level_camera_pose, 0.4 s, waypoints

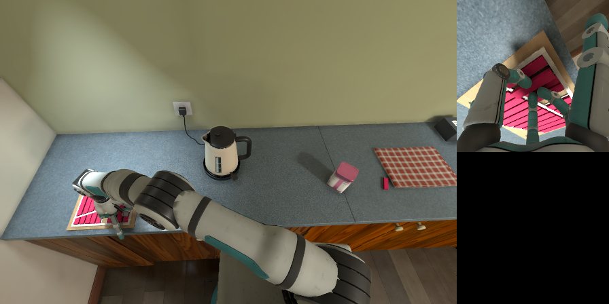R -447 877 330, 0 100 0, -100 0 -5, 17, tips 0 -17 133, 107 -35 134, 9 13 133, -10 13 132, -106 -35 134. Base. Camera 904, 0 81 59, 100 0 0
R388719333500600500400500495017t500500500i500500500m500500500r500500500l500500500 B500500500

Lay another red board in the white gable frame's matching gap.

R389720332500600500400500495015t500501498m500499500r500499499
